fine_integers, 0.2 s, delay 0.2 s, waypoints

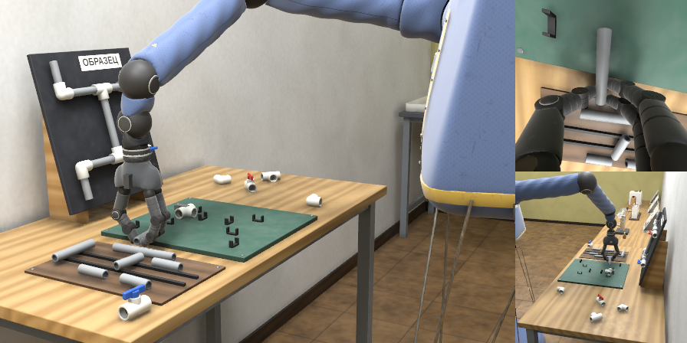R 800 4 25, -1 0 -100, -99 10 0, 14, tips 0 -19 176, 15 18 178, -15 18 177. Base. Camera 130 1412 514, 26 -94 -22, -96 -26 -1
79982,376,2533,20992,-23284,-6,1446,0,-1878,17558,1517,1799,17763,-1517,1838,17746,0,0,0

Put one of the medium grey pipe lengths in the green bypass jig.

80003,265,3633,21057,-23254,47,24,0,-633,17045,1517,778,17425,-1517,738,17346,-8,23,-7
